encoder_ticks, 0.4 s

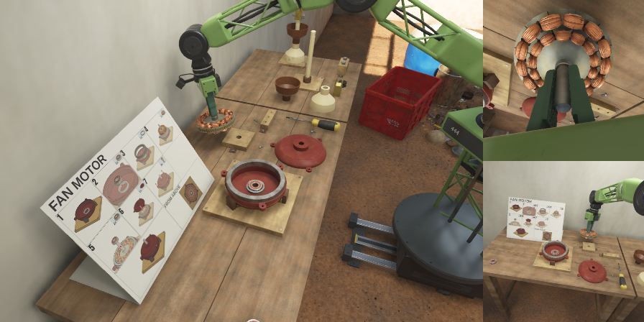R joints 18 57 59 7 74 -23, 1016 -275 102, -13 17 -98, 3 -98 -17, 16. Torso joints 580. Base. Camera 1189 687 728, -20 -73 -65, -96 27 0
2249,2693,2724,2127,2892,1789,16,580,0,0,2048

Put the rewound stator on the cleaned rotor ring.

2192,2624,2825,2115,2822,1845,0,581,0,0,2048
